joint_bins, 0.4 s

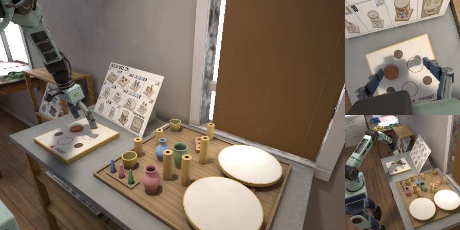R joints -40 61 7 74 -29 39 68, 531 419 82, 26 -3 -97, -5 -100 1, 125. Torso joints 427. Base. Camera 55 -403 539, 73 52 -44, 59 -81 2

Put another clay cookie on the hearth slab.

151 108 122 162 126 115 136 231 128 128 128 128
